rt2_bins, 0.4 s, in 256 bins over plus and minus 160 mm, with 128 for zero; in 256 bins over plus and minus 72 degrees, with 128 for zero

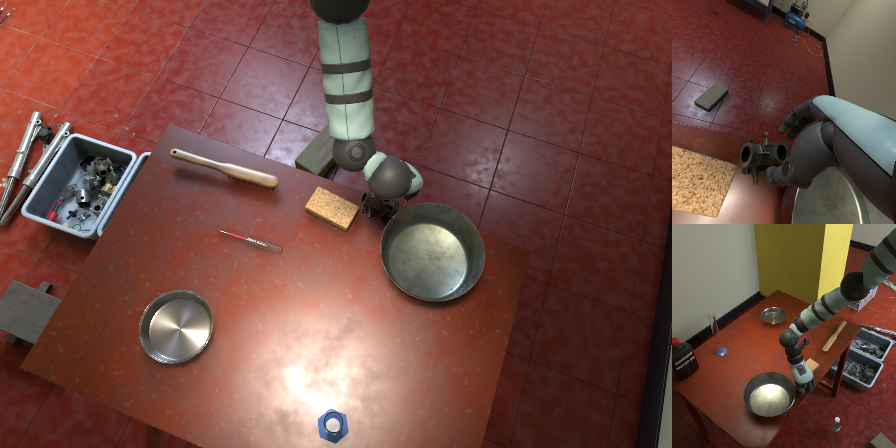R 250 246 78, 15 -14 -98, -93 31 -19, 52, tips 15 13 124, 24 80 125, 5 80 125, -11 40 66, -27 37 59. Base. Camera 753 311 1087, -36 -13 -92, -36 93 1

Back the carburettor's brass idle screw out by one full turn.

0 123 133 160 128 128 128 116 128 128 128 128 128 128 128 128 128 128 128 128 128 128 128 128 128 128
